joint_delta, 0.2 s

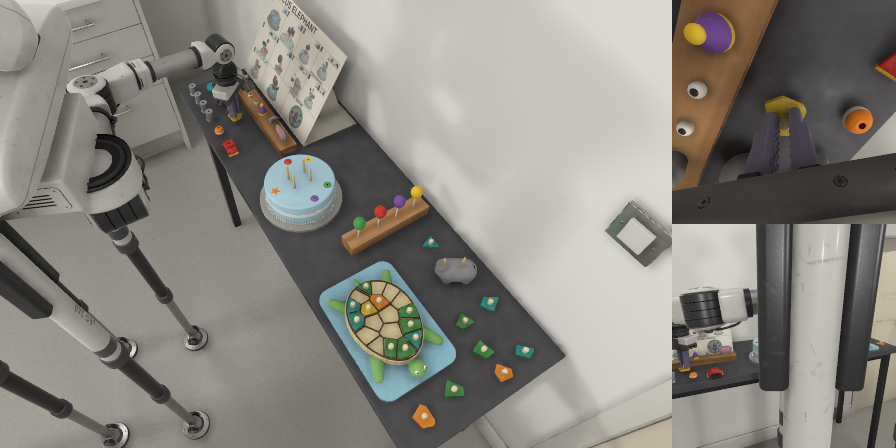R joints -112 84 96 81 94 83 57, 431 554 815, 1 0 -100, -45 -89 0, 11. Torso joints 641. Base. Camera 567 -597 1828, 9 56 -83, 99 -16 0

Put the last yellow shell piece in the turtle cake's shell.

R486523486584486521415489
